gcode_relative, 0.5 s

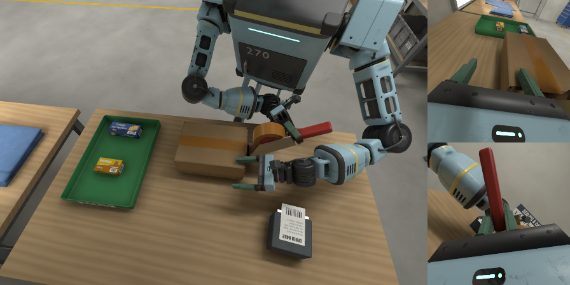R 367 199 962, 72 65 24, 18 -51 84, 22. L 535 63 880, 29 -90 -33, -95 -29 -5, 90. Base. Camera 820 124 1520, -47 -25 -84, -45 89 -1

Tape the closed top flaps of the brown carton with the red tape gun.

T1 G91 G1 X8.2 Y-23.0 Z11.9 A10.5 B3.4 C0.2 S0.0
T2 G91 G1 X0.0 Y0.0 Z0.0 A0.0 B0.0 C0.0 S90.4
